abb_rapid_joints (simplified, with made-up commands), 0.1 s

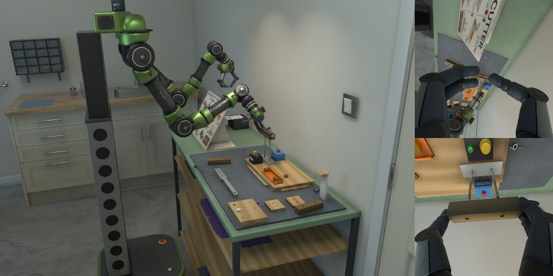R joints -9 22 93 -44 -92 -82, 687 -208 188, 49 1 -87, -2 100 0, 115, tips 0 -67 146, 12 66 147, -12 66 147. L joints -10 33 115 -12 -108 -160, 604 134 358, 3 -12 -99, 97 26 0, 15, tips 0 16 130, 12 -15 131, -12 -16 130. Torso joints 705. Base. Camera -39 -1781 778, 24 91 -34, 96 -27 -3
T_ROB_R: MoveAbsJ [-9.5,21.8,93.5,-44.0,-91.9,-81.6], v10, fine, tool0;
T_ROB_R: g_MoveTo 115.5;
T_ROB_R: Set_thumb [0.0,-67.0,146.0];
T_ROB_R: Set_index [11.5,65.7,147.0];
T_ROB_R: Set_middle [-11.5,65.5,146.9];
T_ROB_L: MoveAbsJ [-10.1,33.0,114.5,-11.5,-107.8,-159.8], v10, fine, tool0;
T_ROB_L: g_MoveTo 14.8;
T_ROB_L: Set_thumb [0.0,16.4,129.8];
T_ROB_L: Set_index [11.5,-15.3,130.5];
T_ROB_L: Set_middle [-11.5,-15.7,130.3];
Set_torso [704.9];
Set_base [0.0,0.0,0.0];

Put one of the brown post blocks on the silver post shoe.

T_ROB_R: MoveAbsJ [-9.4,21.5,92.9,-43.9,-91.2,-81.0], v30, fine, tool0;
T_ROB_R: g_MoveTo 100.7;
T_ROB_R: Set_thumb [0.0,-44.6,149.6];
T_ROB_R: Set_index [11.5,41.3,149.9];
T_ROB_R: Set_middle [-11.5,41.1,149.8];
T_ROB_L: g_MoveTo 15.4;
T_ROB_L: Set_index [11.5,-15.8,130.4];
T_ROB_L: Set_middle [-11.5,-15.8,130.3];
Set_base [-0.1,0.0,0.0];
